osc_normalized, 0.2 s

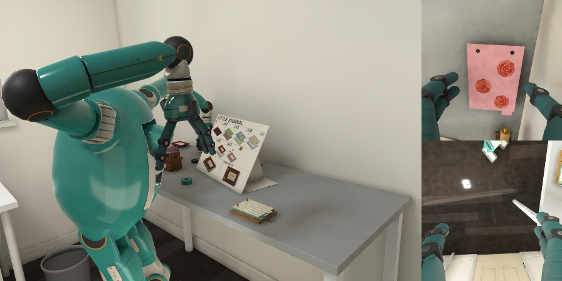R 310 -384 325, 0 0 -100, 68 73 1, 126, tips 0 -75 146, 12 74 147, -12 74 147. L 245 739 45, -4 -3 -100, 69 72 -4, 98, tips 0 58 145, 12 -57 147, -12 -57 147. Base. Camera 440 -1111 539, -9 97 -24, 100 8 -6

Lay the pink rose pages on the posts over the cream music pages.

[0.000, 0.000, 0.000, 0.000, 0.000, 0.000, -1.00, 0.000, 0.000, 0.000, 0.000, 0.000, 0.000, 0.000, 0.000, 0.000, -0.006, 0.008, -0.074, 0.000, 0.000, 0.000, -0.57, 0.000, 0.000, 0.000, 0.000, 0.000, 0.000, 0.000, 0.000, 0.000, 0.000, 0.000, 0.000]
